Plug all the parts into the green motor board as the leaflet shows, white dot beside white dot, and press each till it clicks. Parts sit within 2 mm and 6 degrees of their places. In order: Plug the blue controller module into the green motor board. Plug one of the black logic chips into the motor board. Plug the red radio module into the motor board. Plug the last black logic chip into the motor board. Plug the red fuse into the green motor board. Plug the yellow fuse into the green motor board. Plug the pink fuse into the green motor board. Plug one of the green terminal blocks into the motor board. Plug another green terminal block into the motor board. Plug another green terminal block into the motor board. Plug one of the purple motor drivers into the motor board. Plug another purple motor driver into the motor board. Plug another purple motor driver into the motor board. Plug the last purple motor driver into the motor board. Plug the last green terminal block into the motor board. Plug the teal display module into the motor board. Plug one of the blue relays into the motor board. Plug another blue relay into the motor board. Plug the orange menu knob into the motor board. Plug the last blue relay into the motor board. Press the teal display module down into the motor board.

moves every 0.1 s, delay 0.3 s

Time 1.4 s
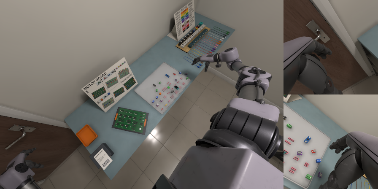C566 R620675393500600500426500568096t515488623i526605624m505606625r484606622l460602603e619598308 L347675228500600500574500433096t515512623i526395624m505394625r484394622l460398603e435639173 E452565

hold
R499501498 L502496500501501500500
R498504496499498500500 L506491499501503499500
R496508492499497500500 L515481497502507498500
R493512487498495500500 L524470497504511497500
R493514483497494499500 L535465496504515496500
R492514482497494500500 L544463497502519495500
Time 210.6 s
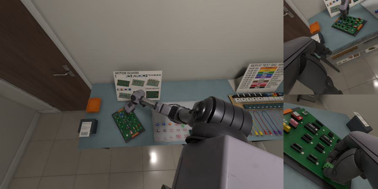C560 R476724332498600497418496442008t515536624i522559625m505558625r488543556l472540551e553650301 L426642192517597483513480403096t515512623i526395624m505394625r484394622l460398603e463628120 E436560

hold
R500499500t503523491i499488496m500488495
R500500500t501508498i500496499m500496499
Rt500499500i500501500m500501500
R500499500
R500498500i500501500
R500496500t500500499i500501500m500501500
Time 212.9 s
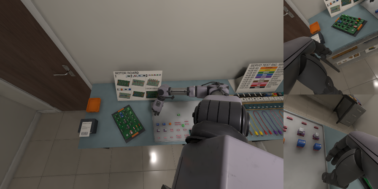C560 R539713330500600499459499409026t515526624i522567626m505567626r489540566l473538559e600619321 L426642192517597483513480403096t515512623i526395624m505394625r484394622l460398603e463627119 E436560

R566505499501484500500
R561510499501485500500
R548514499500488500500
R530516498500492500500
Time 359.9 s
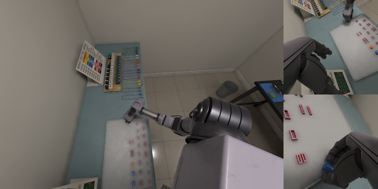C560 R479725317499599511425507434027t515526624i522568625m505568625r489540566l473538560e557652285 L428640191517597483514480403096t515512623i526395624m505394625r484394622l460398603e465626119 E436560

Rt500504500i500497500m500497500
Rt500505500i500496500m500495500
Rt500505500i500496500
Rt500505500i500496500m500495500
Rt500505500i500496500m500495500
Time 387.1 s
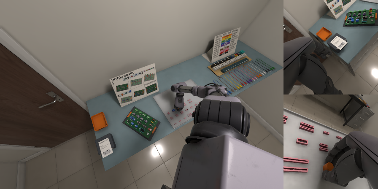C560 R583727345500600500501500400017t515531624i522563625m505562625r489540566l473538559e595619318 L422639192517597482512480403096t515512623i526395624m505394625r484394622l460398603e458625119 E436560

Rt500511497i500498499m500495498r500500499
Rt501517495i500496498m500492497r500500497l500500497
Rt501511498i500497499m500495499
R500497500t501510497i500495498m500493497r500500497
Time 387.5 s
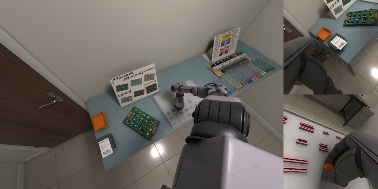C560 R583727345500600500501500400016t515529625i522560625m505561625r489540566l473538559e595619318 L422639192517597482512480403096t515512623i526395624m505394625r484394622l460398603e458625119 E436560

R500493500t501512497i499493498m500492497r500500497l500500498
R501487500t501513496m500491496l500500498
R501484500r500500497l500500498
R501482500t501514496r500501497l500501498
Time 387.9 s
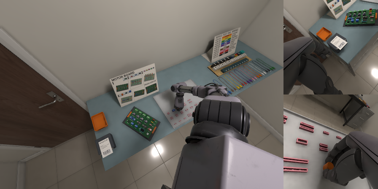C560 R583726345500600500501500400012t516533624i522561625m505560626r489540563l473538556e595619318 L422639192517597482512480403096t515512623i526395624m505394625r484394622l460398603e458625119 E436560

R499482499l500501498
R492480494
R483479487t501515495r500501498l500501498
R469482475499501500500i499492497
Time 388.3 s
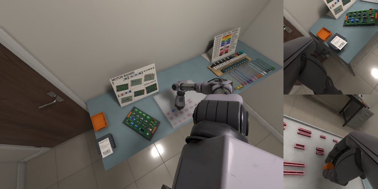C560 R583720345500600501501501400011t516533624i522560625m505559625r489540559l473538554e599610322 L422639192517597483512480403096t515512623i526395624m505394625r484394622l460398603e458625119 E436560

R457488464499502500500t501518494m500490496
R450494458r500501499l500501499
R449498458t501519493i499491497m500490495
R447500458500501501500
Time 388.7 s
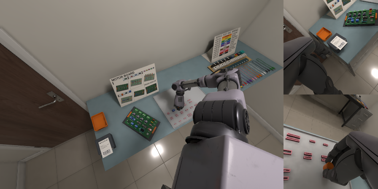C560 R576712339500600501500501400011t516534624i522560625m505559625r488542557l472540552e602598328 L422640192517597483512480403096t515512623i526395624m505394625r484394622l460398603e458625119 E436560

R448500458500502501500
R446500457
R446500457500502500500
R447500458
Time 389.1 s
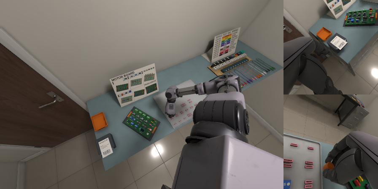C560 R557710324500600500499500400011t515534624i522560625m505559625r488543556l472540551e603607320 L422639192517597482512480403096t515512623i526395624m505394625r484394622l460398603e458625119 E436560

R448501458500501500500
R449502459500501500500
R451504460500502500500
R463509470
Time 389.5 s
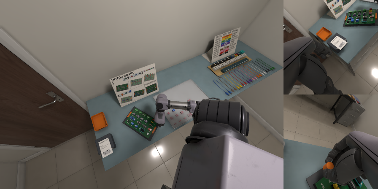C560 R534710306500600500496500400011t515534624i522560625m505559625r488543556l472540551e596632298 L422639192517597482512480403096t515512623i526395624m505394625r484394622l460398603e458625119 E436560

R476513480
R489510491
hold
hold
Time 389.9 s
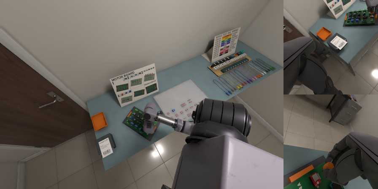C560 R511712289500600500494500400011t515534624i522560625m505559625r488543556l472540551e575648272 L422639191517597482512480403096t515512623i526395624m505394625r484394622l460398603e458625119 E436560

hold
hold
R500505501496500500500t502522491i499489496m500487494
R500510502494500500500t503530487i499485494m500484492
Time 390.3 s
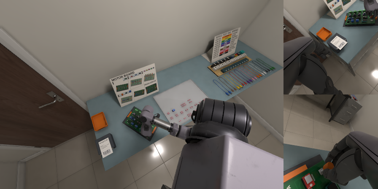C560 R508715286500600500494500400011t515534624i522560625m505559625r488543556l472540551e571649268 L422639192517597482512480403096t515512623i526395624m505394625r484394622l460398603e458625119 E436560

R500510502495500500500t504531486i499484494m500483491
R500508500i499483494m500482491
R500507500
R499507500i499483493
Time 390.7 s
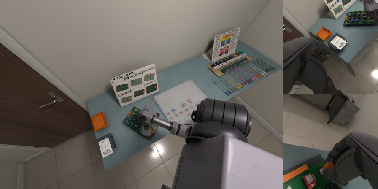C560 R508717287500600496494496400010t515535624i522560625m505559625r488543556l472540551e570650271 L422639192517597482512480403096t515512623i526395624m505394625r484394622l460398603e458625119 E436560

R500509500
R500509500
R501509500
R501511500
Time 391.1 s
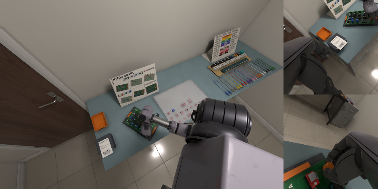C560 R508720287500600493494493400010t516535624i522560625m505559625r488543556l472540551e569650272 L422639192517597482512480403096t515512623i526395624m505394625r484394622l460398603e458625119 E436560

R501511500t503532485i499484494m500484492
R501509500501500499500
R501503499
R501499499
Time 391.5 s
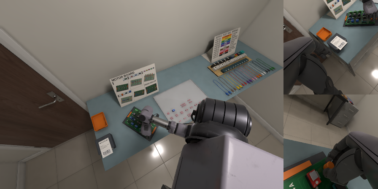C560 R508722287499600493494493400009t516535624i522560625m505558625r488543556l472540551e568650272 L422640192517597483512480403096t515512623i526395624m505394625r484394622l460398603e458625119 E436560

R501497499
R500496500
R500496500
hold
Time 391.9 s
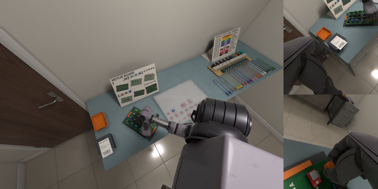C560 R508722287500600494494494400009t515535624i522560625m505558625r488543556l472540551e568650272 L422640192517597482512480403096t515512623i526395624m505394625r484394622l460398603e458625119 E436560

hold
R500497499t502517494i499491497m500491496
R500498499t500499500i500499500m500499500
Ri500501500m500501500
R501498500
R501497501t500501500i500501500m500502500
R501496500t500500499i500501500
